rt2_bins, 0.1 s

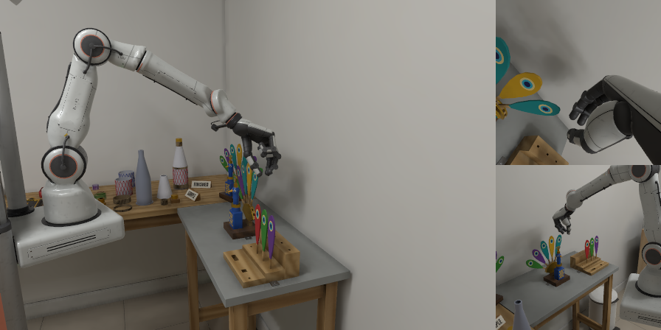R 624 -297 282, -9 -40 -91, 95 -32 5, 16, tips 21 47 177, 34 85 178, 9 85 178, -14 57 94, -30 55 84. Base. Camera -216 -1137 578, 66 72 -23, 74 -67 0

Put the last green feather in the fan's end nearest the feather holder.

0 119 113 124 122 131 128 225 128 128 128 128 128 128 128 128 128 128 128 128 128 128 128 128 128 128
